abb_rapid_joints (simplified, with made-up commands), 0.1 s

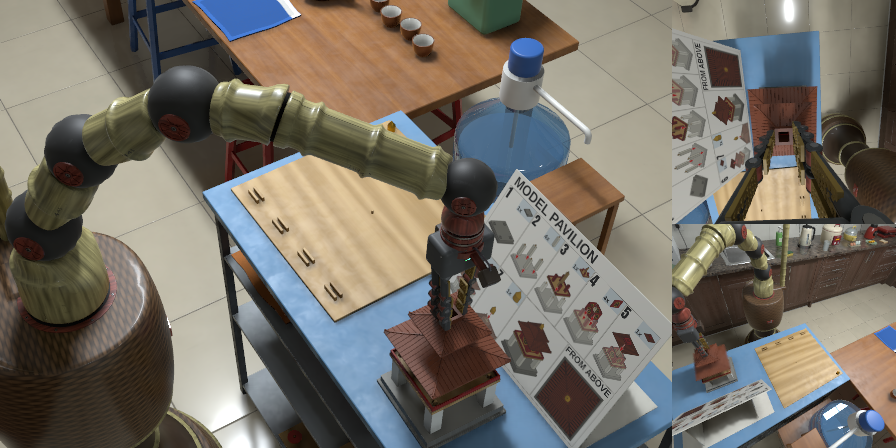R joints 39 30 15 61 0 74 -132, 588 -444 264, 0 0 -100, -100 -6 0, 27. Torso joints 163. Camera 22 -1242 1507, 28 62 -73, 91 -42 -1
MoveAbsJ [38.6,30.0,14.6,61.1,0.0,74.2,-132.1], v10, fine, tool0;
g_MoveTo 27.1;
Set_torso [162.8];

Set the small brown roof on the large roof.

MoveAbsJ [38.6,30.1,15.3,61.8,0.0,72.6,-132.1], v80, fine, tool0;
g_MoveTo 19.2;
